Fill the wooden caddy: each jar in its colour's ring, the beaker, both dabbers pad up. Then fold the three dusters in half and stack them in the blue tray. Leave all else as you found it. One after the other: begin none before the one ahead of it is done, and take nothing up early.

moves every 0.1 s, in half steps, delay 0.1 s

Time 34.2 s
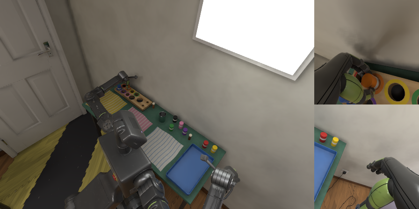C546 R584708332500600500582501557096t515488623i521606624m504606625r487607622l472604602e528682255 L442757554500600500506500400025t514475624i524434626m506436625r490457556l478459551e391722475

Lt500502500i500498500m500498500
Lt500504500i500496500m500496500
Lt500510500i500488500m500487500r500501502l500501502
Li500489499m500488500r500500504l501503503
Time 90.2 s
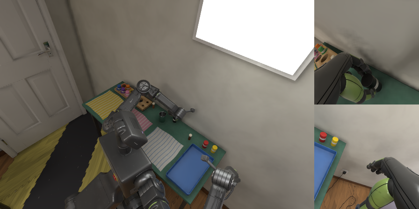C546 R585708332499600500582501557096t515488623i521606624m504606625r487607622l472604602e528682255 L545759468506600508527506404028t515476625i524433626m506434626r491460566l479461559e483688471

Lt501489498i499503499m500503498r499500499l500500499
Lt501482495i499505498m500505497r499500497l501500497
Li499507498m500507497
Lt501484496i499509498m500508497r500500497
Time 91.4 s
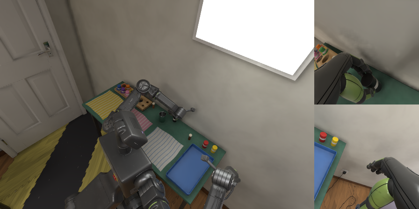C546 R585708332499600500582501557096t515488623i521606624m504606625r487607622l472604602e528682255 L545756468506600508527506404025t515474624i524434626m506435625r490459558l478460553e482686470

L497442501r500499499l500499499
L496434500
L490424504e478462491
L479424509r500499499l500499499e466450488
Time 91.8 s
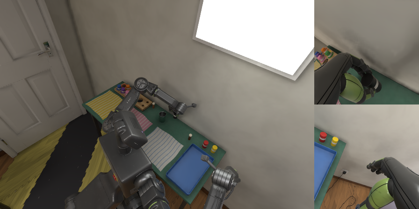C546 R585708332499600500582501557096t515488623i521606624m504606625r487607622l472604602e528682255 L544743468506600508527506404025t515474624i524434626m506435625r490458557l478459551e478679469

L450450520e443454502
L421480532e423474524
L411496541e413494537
L411500545500502500500e410504538
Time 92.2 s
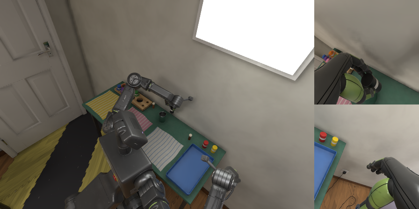C546 R585708332499600500582501557096t515488623i521606624m504606625r487607622l472604602e528682255 L530734475507599508527506404025t515474624i524434626m506435625r490457556l478458551e463673473

L417500547500504500500
L419498553502506501500
L420500555502506501500
L418500555500506500500
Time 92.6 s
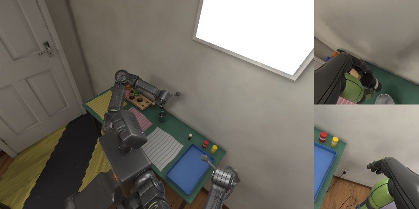C546 R585708332499600500582501557096t515488623i521606624m504606625r487607622l472604602e528682255 L514734484507599508523506403025t515474624i524434626m506435625r490457556l478458551e442677480

L419500553501506498500
L421500553503506499500
L420498555502506501500
L420498555502506501500
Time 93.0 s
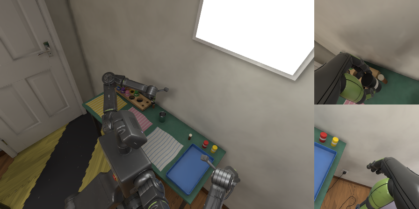C546 R584708332499600500582501557096t515488623i521606624m504606625r487607622l472604602e528682255 L496734496509599508519507402025t515474624i524434626m506435625r490457556l478458551e419690483

L423500554502506501500
L423500554502506501500e425598492
L421500553502506501500
L420502555502506501500
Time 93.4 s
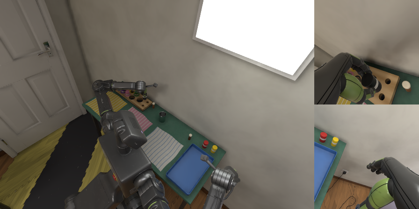C546 R584708332499600500582501557096t515488623i521606624m504606625r487607622l472604602e528682255 L479734508509599509514507401025t515474624i524434626m506435625r490457556l478458551e402710481

L423498554503506499500
L424500552502506501500
L427504550502506501500
L436510543502504501500
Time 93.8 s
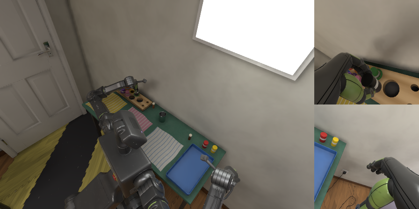C546 R584708332499600500582501557096t515488623i521606624m504606625r487607622l472604602e528682255 L461734519510599509509508401025t515474624i524434626m506435625r490457556l478458551e392727475

L460528529502502501500
L483546515
L498548504
L503540499
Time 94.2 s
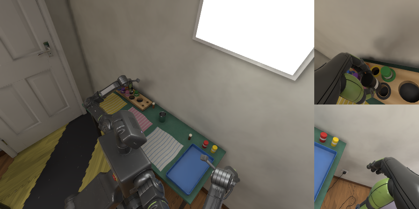C546 R584708332500600500582501557096t515488623i521606624m504606625r487607622l472604602e528682255 L453743525510599510507509401025t515474624i524434626m506435625r490457556l478458551e388734470

L503528499
L502518501
L502508501
hold
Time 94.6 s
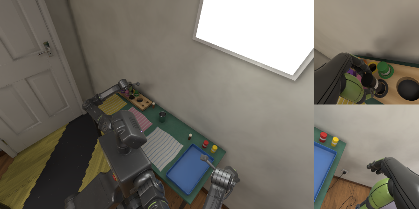C546 R584708332500600500582501557096t515488623i521606624m504606625r487607622l472604602e528682255 L453748525510599510507509401025t515474624i524434626m506435625r490457556l478458551e386735468

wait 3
L504500500
L506500500
hold
Li498509497m500507498
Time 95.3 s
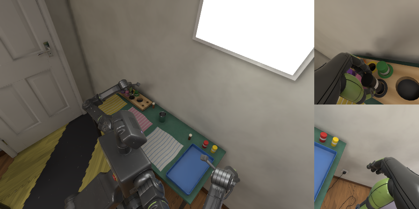C546 R584708332500600500582501557096t515488623i521606624m504606625r487607622l472604602e528682255 L454748525510599510508509401025t515474624i524434626m506435625r490457556l478458551e387735469

hold
L503498499
L503500499
L502502501502502501500
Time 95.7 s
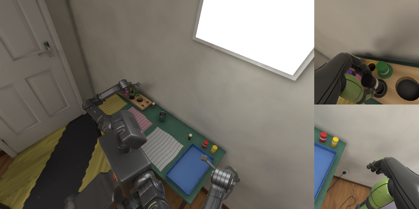C546 R584708332500600500582501557096t515488623i521606624m504606625r487607622l472604602e528682255 L454748524510599510508509401025t515475624i523434625m506435626r490457556l478458551e387735469

L502506501504502502500
L503508499504500502500e501506498
L503508499e503508499
L502508501
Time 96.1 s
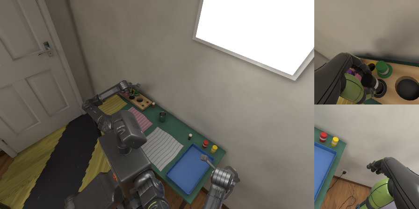C546 R584708332500600500582501557096t515488623i521606624m504606625r487607622l472604602e528682255 L454749524510599512507511401025t515475624i523434625m506435626r490457556l478458551e386736468

L502510501
L502510501
L502510501
L502510501
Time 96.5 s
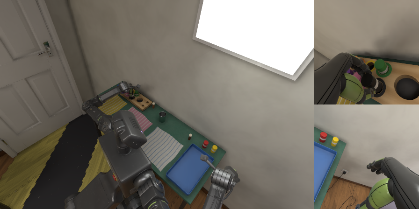C546 R584708332500600500582501557096t515488623i521606624m504606625r487607622l472604602e528682255 L454752525510599512507511401025t515475624i523434625m506435626r490457556l478458551e386737467

L503508499
L502508501
L502510501
L502510501
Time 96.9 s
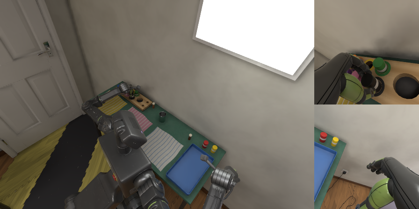C546 R584708332500600500582501557096t515488623i521606624m504606625r487607622l472604602e528682255 L454754525510599512507511401025t515475624i523434625m506435626r490457556l478458551e385737466

L502508501
L502508501
L503508499
L503508499
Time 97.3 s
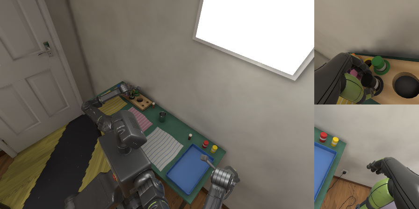C546 R584708332500600500582501557096t515488623i521606624m504606625r487607622l472604602e528682255 L454756525510599512507511401025t515475624i523434625m506435626r490457556l478458551e385738466

L502508501t500484496
L502506501
L502504501
hold
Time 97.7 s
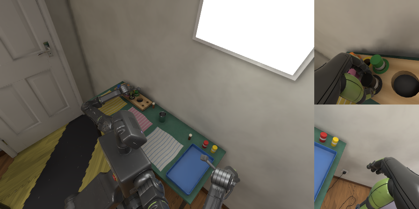C546 R584708332500600500582501557096t515488623i521606624m504606625r487607622l472604602e528682255 L454757524510599512507511401025t515474624i523434625m506435626r490457556l478458551e384738466

L502500501
hold
hold
hold
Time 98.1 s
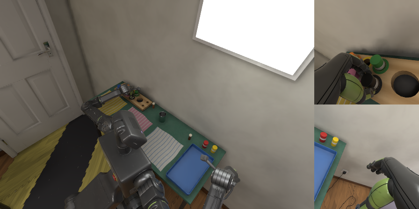C546 R584708332500600500582501557096t515488623i521606624m504606625r487607622l472604602e528682255 L454757524510599512507511401025t514474624i523434625m506435626r490457556l478458551e385738466

hold
hold
Lt502485497
Lt501493499i500504499m500503499
Lt500501500i500499500m500499500
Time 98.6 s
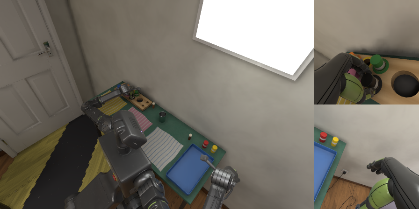C546 R584708332500600500582501557096t515488623i521606624m504606625r487607622l472604602e528682255 L454757524510599512507511401025t515475625i523434625m506435626r490457556l478458551e384738466

Lt500502500i500497500m500497500
Lt500504500i500496500m500496500
Lt500510500i500489500m500488500r500501502l501501502
Lt500508500r500501504l500501503
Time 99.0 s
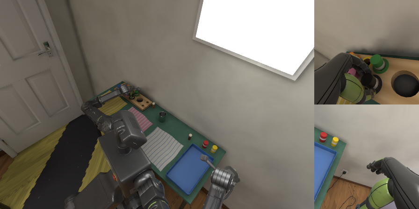C546 R584708332500600500582501557096t515488623i521606624m504606625r487607622l472604602e528682255 L454757524510599512507511401036t515480625i524428625m506429626r490458556l478458551e384738466

Li500494500m500493500r500503505l501502506
Lt500501500i500499500r500501506l500501504
Li500501500
Lm500501499r500499503l500500502
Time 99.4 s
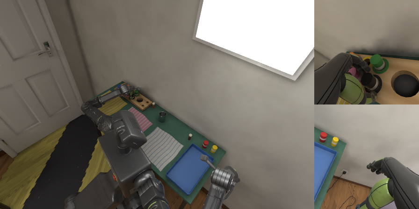C546 R584708332500600500582501557096t515488623i521606624m504606625r487607622l472604602e528682255 L454757524510599512507511401047t514485625i524422625m506422626r490459564l478460557e384738466

Lr500500502
Lr500500502
Ll500500501
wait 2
L502490501l501501501
L502478501
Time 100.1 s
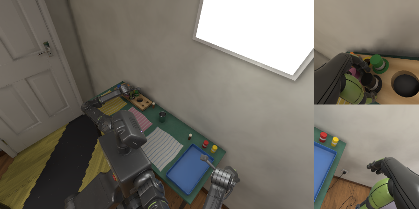C546 R584708332500600500582501557096t515488623i521606624m504606625r487607622l472604602e528682255 L454757524510599512507511401047t514485625i524422625m506423625r490459565l478460558e385738466

L502464501
L500454500
L505446498
L512442492501502503500
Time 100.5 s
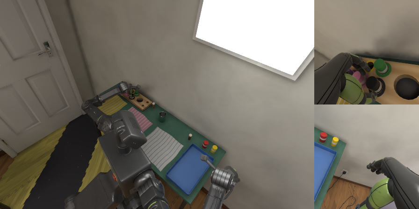C546 R584708332500600500582501557096t515488623i521606624m504606625r487607622l472604602e528682255 L454749524510599512507511401047t514485625i524422625m506423625r490459566l479461559e386734468

L531454478501508503500e520476524
L553474462499514502500e520474524
L567490448498518504500e522464525
L577498441498520504500e528456527
